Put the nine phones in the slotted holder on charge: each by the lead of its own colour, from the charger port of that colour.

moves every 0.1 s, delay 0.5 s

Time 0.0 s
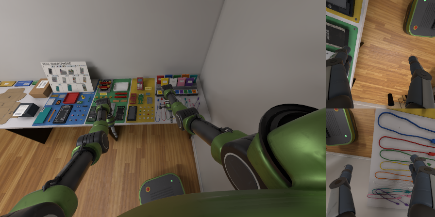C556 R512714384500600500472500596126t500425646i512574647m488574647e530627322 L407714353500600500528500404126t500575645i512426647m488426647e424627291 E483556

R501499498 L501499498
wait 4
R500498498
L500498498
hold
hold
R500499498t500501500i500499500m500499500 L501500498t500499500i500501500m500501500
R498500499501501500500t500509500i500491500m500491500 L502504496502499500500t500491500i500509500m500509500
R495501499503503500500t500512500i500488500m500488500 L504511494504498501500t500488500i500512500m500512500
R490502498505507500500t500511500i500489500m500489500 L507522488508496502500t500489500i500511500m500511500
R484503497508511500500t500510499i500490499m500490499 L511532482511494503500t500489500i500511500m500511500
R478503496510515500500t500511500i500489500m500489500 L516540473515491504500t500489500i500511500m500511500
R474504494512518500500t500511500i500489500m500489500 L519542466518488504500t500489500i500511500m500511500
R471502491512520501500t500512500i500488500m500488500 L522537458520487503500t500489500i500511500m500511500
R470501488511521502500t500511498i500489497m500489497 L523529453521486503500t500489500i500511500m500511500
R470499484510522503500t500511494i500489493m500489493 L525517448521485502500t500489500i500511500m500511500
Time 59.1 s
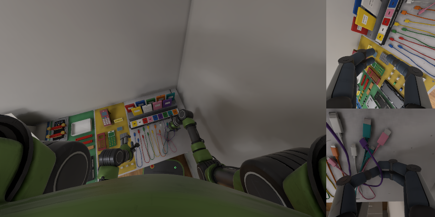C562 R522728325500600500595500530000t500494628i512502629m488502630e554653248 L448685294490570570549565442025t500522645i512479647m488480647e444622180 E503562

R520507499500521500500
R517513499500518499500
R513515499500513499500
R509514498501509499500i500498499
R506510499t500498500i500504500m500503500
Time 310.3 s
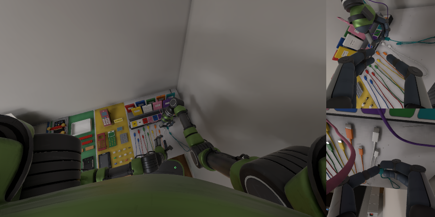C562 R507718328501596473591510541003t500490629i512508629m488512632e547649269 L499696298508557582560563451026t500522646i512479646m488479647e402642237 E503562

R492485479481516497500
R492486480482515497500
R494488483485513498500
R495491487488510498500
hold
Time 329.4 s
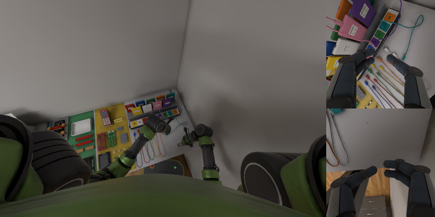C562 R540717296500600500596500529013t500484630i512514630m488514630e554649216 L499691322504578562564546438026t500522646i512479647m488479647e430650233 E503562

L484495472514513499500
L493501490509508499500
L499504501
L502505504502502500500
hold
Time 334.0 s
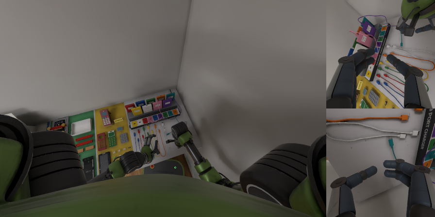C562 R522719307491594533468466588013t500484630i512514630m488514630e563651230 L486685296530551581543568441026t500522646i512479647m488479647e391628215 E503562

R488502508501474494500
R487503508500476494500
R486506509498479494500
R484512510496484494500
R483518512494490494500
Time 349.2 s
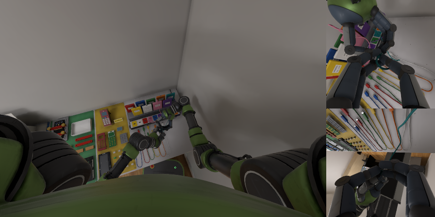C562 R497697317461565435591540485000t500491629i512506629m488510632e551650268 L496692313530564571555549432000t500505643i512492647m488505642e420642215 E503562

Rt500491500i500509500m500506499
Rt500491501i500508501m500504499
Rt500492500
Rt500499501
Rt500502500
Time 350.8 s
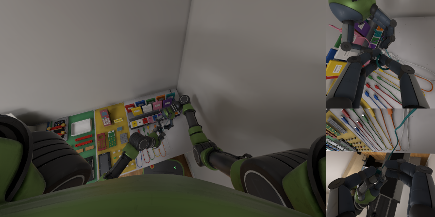C562 R498696319461565435591540485018t500482629i512517630m488517631e551649270 L496692313530564571555549433000t500504643i512492647m488505642e420642214 E503562

R522507505512496495500t500499500i500501500m500500501
R527512499517494493500t500502500i500499500m500499500
R530516493520493492500t500503499i500498499m500498499
R531518490521492491500 L501499499
R532519489522492491500t500499500i500500501m500500501 L503497504499498500500
R532519489522492491500t500498501i500501501m500501501 L506495511497495501500
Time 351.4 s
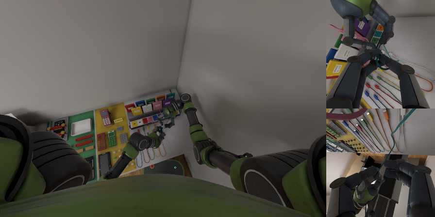C562 R502697322463569438592539489014t500484629i512515630m488515630e551648271 L496692313530564571555549433000t500504643i512492647m488505642e420642214 E503562

R533520489522492491500 L511490523494491502500
R533520489522492490500 L517487534491487504500
R533520489522492490500 L522483543489483505500
R533520489523492490500 L524481548488481505500
R532519489522493491500 L525479551488480505500
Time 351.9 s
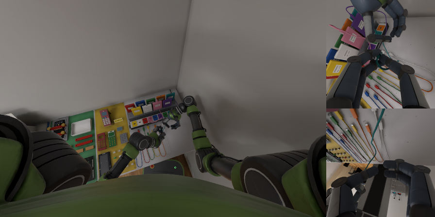C562 R514705320477587457596529507012t500485628i512514630m488514631e553651261 L496692314529564571557548433000t500504643i512492647m488505642e421643216 E503562

R530518489521493492500 L525479551488480506500
R525515491517494493500 L525478552488480506500
R518511493513495494500 L525478552487480506500
R511506495508497496500 L524479553487480505500
L521482554487482504500
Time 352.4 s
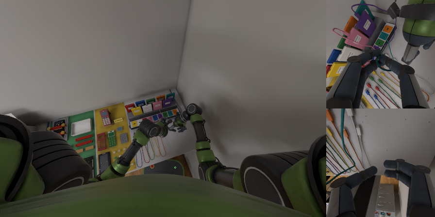C562 R527713317492598483597512523013t500485629i512515631m488515631e555653245 L503687330511575565567543440000t500504643i512492647m488505642e434651236 E503562

L516486556487487502500
L510490559487491500500
L504494561487495498500
L500497562487498497500
L498500561487500496500
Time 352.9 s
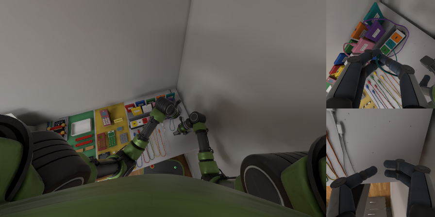C562 R534717315500600499595501530013t500485629i512515631m488515631e555652235 L512679350489585552578539452000t500504643i512492647m488505642e455651264 E503562

L497503558487500495500
L497508548488500495500
L497512537489500496500
L497514523491500497500
L497512513494500497500
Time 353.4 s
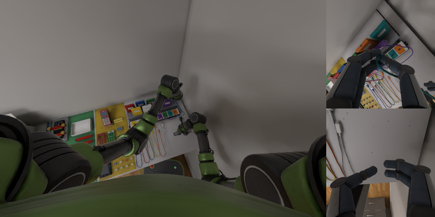C562 R534717314500600500595500530013t500485629i512515631m488515631e555652234 L515678373486593534582530452000t500504643i512492647m488505642e467641289 E503562

L498508505
hold
hold
L499500499500500500500
hold
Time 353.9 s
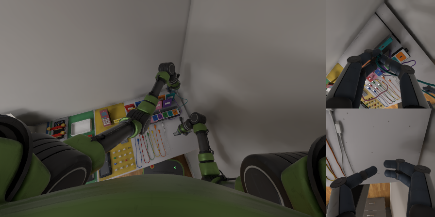C562 R534717314500600500595500530013t500485629i512515631m488515631e555652233 L515682387491597520584519448000t500504643i512492647m488505642e469630305 E503562

hold
hold
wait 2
R499500499 L499498499
hold
hold
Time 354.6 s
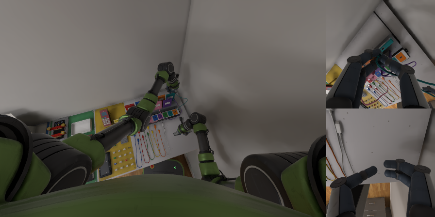C562 R534717314500600500595500530013t500485629i512515631m488515631e555652234 L514684387492598519584517448000t500504643i512492647m488505642e469629306 E503562

L501503500
L503506501500501500500
L503510501
L502511500
L501510499
L500509499
R499499499 L500507499
L499506499
L499506499
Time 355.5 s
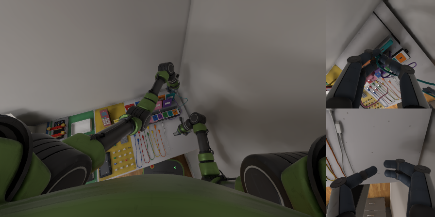C562 R534717314500600500595500530013t500485629i512515631m488515631e555652234 L515685388492598519584517448000t500504643i512492647m488505642e470628307 E503562

L499507499
L499510499
L499512498
L498514498
L497516498
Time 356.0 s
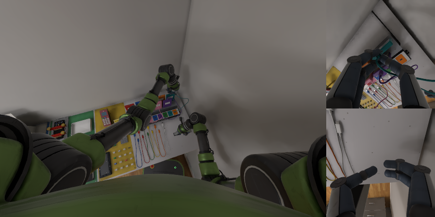C562 R534717314500600500595500530013t500485629i512515631m488515631e555652234 L515689388492598519583517448000t500504643i512492647m488505642e470628307 E503562

L496515498
L495515498t500472480m500517489
hold
hold
hold
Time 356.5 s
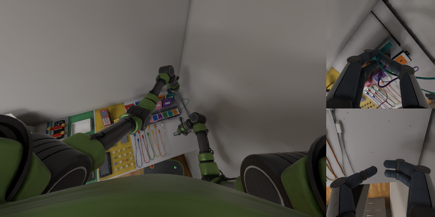C562 R534717315500600500595500530013t500485629i512515631m488515631e555652234 L516691389492598520583517448000t500502641i512491647m488506641e470628308 E503562

hold
L495505497
L496501497
L496497498
L497495498
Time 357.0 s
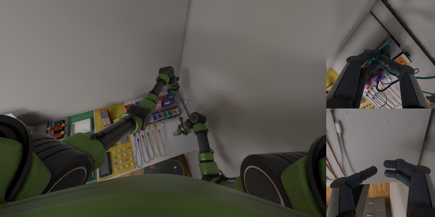C562 R534717315500600500595500530013t500485629i512515631m488515631e555652235 L516693390493598521583517448000t500501640i512491647m488508640e470628309 E503562

L498494498
L499494498
hold
hold
hold
hold
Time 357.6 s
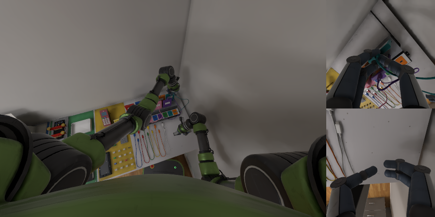C562 R534717314500600500595500530013t500485629i512515631m488515631e555652234 L516692388492598520583517448000t500501641i512491648m488508640e470628308 E503562

L499498499
L499501499m500514490
L497501500t500481488i500526486m500506495
L496501500t500500499i500509494m500490502
L496500500t500514504i500496498m500479505
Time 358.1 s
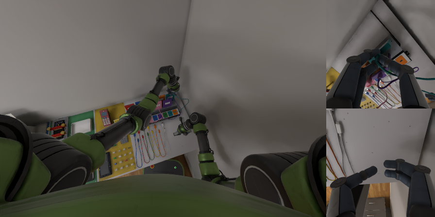C562 R534717314500600500595500530013t500485629i512515631m488515631e555652233 L516691388492598519583517448000t500501641i512490648m488508641e470628307 E503562

L496499500t500516505i500495499m500479506
L497497499t500515505i500495499
L498494499t500512504i500496499m500483506
L499491499t500509501i500494500m500489501
L500486499501500501500m500493500
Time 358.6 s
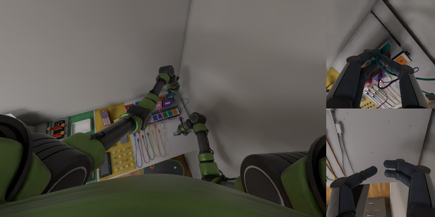C562 R534717314500600500595500530013t500485629i512515631m488515631e555652234 L516691389492598519583517448000t500502641i512489648m488504641e470628308 E503562

L500475498504500502500t500504500
L500464497509500503500t500504500i500496500m500495500
L499453495516500505500t500505500i500494500m500494500
L499446493522500507500i500495500
L498443491526500508500
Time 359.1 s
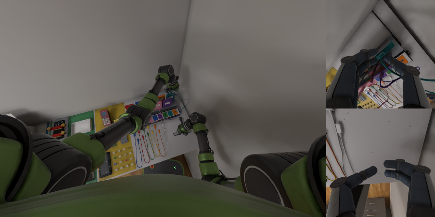C562 R534717314500600500595500530013t500485629i512515631m488515631e555652234 L515690389492598519583517448018t500518645i512482646m488484646e470628308 E503562

L497443486527500509500t500499500i500500501m500499500
L494452473526499509500t500490497i500508498m500508498
L490463457524499508500t500497500i500503500m500503500
L485477437522499507500t500489496i500509497m500509498
L481487422520500506500t500479491i500517494m500517494
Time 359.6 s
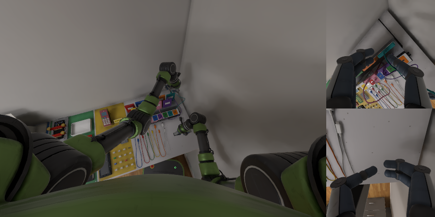C562 R534717314500600500595500530013t500485629i512515631m488515631e555652233 L515675388487592536582530451032t500525646i512476647m488476646e470634299 E503562

L479495413518501506500t500502501i500499501m500499501
L479500411516501505500
L480508414513504504500
R499500500 L482517420510507503500t500507502
R494502502 L484527425507510502500
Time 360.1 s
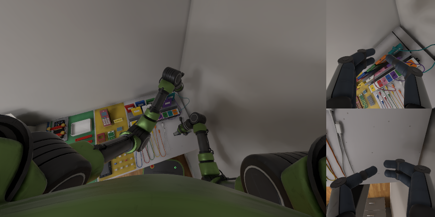C562 R534717314500600500595500530013t500485629i512515631m488515631e555652234 L512659375478574563578552466019t500517643i512482645m488482645e465646278 E503562

R486505505 L486534429504512502500
R472509510500501500500 L487539431502514501500
R460513514 L488541431501515501500
R449517518 L488541432501515501500
R444518521501501500500 L488541432502515501500
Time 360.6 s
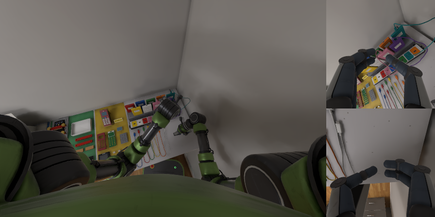C562 R534717315500600500595500530013t500485629i512515631m488515631e555652235 L505661344478560577573562473025t500521645i512480647m488480647e444653250 E503562

R443519523 L489541435502515500500
R447519523501501501500 L489541439501515500500
R454518523 L491537454501513500500
R463515522500501501500 L494533471500510501500
R474511518 L497524489
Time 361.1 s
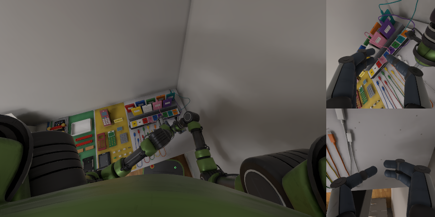C562 R522722320500600499596500529013t500485629i512515631m488515631e555653243 L500676318491557582566565462025t500522645i512479647m488479647e417648236 E503562

R483508513 L500517500
L501509503500501500500
R496502503
hold
L500500500
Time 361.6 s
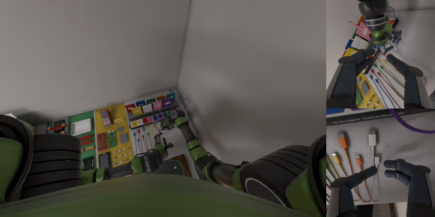C562 R504729329500600500596500528013t500485629i512515631m488515631e550652257 L497690299505555583559566453025t500522645i512479647m488479647e401641238 E503562

hold
hold
hold
hold
R502499499 L502500498
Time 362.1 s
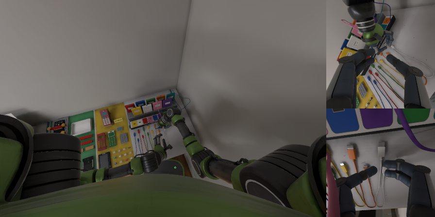C562 R500731332500600500596500528013t500485629i512515631m488515631e548651260 L497694300507555583558566452025t500522645i512479647m488479647e401641237 E503562

hold
R502499499
L501500499
hold
hold
R499501504501501500500 L504502500
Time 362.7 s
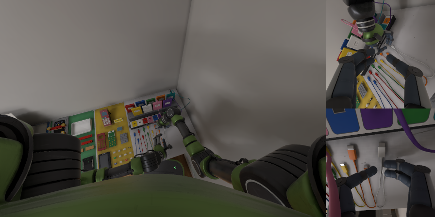C562 R500731332500600500596500528013t500485629i512515631m488515631e549651260 L497694300507555583558566452025t500522645i512479647m488479647e402641237 E503562

R498502510501503500500 L506505500
R497503518 L509508501
R496504523501503500500 L509508501
R496506524 L507506501501500499500
R497507519
R498507512500501500500
R499506506
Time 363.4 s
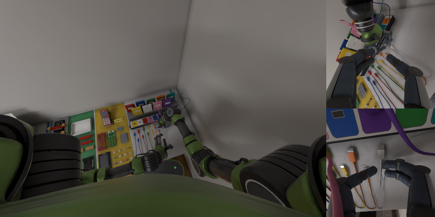C562 R500731334500600500597500526013t500485629i512515631m488515631e548651262 L499695300506555583558566452025t500522645i512479647m488479647e403642238 E503562

R500504502
hold
hold
Rt500504500i500496500m500496500
Ri500495500m500495500
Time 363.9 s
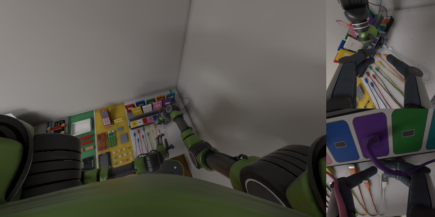C562 R499734341500600501597500524013t500485629i512515631m488515631e545649269 L500697300507554584558566453025t500522645i512479647m488479647e404643238 E503562

Rt500505500i500495500m500495500
R500500499t500499500i500495500m500499500
Rt500502499i500498499m500498499
Rt500504498i500498498m500496498
hold
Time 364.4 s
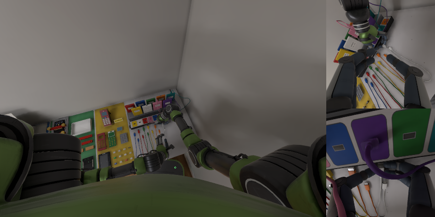C562 R499735342500600501597500524008t500487629i512512631m488513631e545648270 L500697300507554584558566452025t500522645i512479647m488479647e404643238 E503562

R501499499t500503499
R501497499
R501492498
R501485496
R502478493499500500500
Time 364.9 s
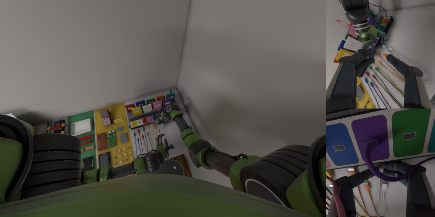C562 R499734342500600501597500524004t500489629i512508629m488512631e545648270 L500697300507554584558566452025t500522645i512479647m488479647e404643238 E503562

R503474489498501500500
R503472485494502500500
R503473481490504501500
R503475478484505501500
R502477476480506501500 L501500499
R502478475478507501500
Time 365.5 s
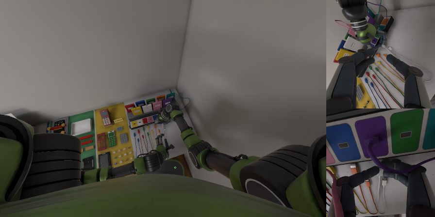C562 R499730341500600500597500524004t500489629i512508629m488512631e546649267 L500697300507554584558566452025t500522645i512479647m488479647e404643238 E503562

R502479474477507501500
R502480474477507502500
R502480474477508502500
R502481474477508502500
R502481474477508501500
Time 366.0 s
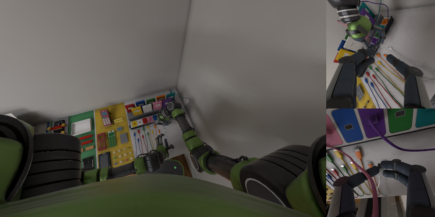C562 R500720333498599484598505518004t500489629i512508629m488512631e547650266 L500697300507554584558566452025t500522645i512479647m488479647e404643238 E503562

R502481474477507501500
R502482476479507501500
R502486480483505501500
R501489485487504501500
R501493490
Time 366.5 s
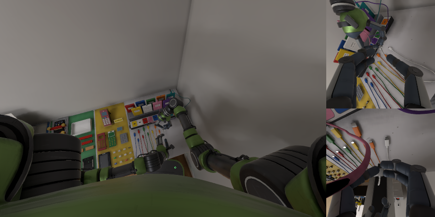C562 R500713323493589455599511505004t500489629i512508629m488512631e548649267 L500697300507554584558566453025t500522645i512479647m488479647e404643238 E503562

hold
hold
hold
hold
L499502502
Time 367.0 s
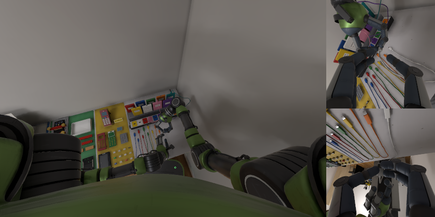C562 R500707314487576436599512495004t500489629i512508629m488512631e548649268 L500697300507554584558566452025t500522645i512479647m488479647e404643238 E503562

L498505506
L497510511
L496513514
L496513515
L497511514
L498509511
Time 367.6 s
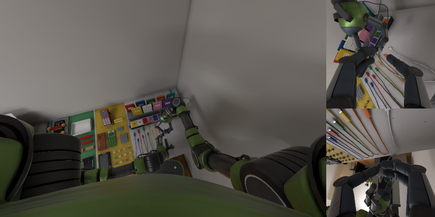C562 R501706314487574435599512494004t500489629i512508629m488512631e548649267 L500697301507554584558566452025t500522645i512479647m488479647e405643238 E503562

L500506508
hold
hold
hold
L500500499t500497500i500505500m500504500
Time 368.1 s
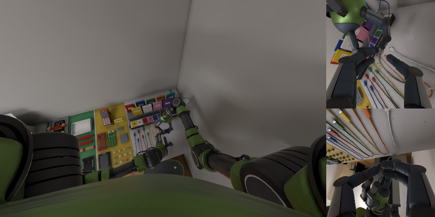C562 R501706314487574435599512494004t500489629i512508629m488512631e548649268 L499702306507554584558566452025t500522645i512479647m488479647e408644233 E503562

Lt500496500m500505500
Lt500496500i500506500m500505500
Lt500496500i500506500m500505500
Lt500496500i500506500m500505500
Lt500496500i500506500m500505500
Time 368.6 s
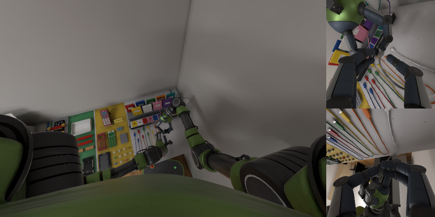C562 R501706314487574435599512494004t500489629i512508629m488512631e548649268 L499703308507554584558566453025t500522645i512480647m488480647e409644232 E503562

Lt500496501i500506500m500505500
Lt500496501i500506500m500505500
Lt500495500i500506500m500505500
Lt500494500m500505500
Lt500492497i500507497m500505498
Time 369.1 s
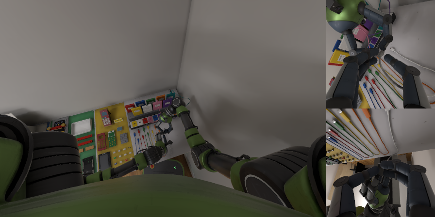C562 R501706314487574435599512494004t500489629i512508629m488512631e548649268 L499703308507554584558566452010t500515645i512489647m488487647e409644232 E503562

Lt500479488i500518490m500515492
Lt500468477i500529482m500524485
Lt500466475i500532479m500524485
Rt500502499m500497498 Lt500469478i500534479m500519488
Rt500501500m500499500 Li500534478
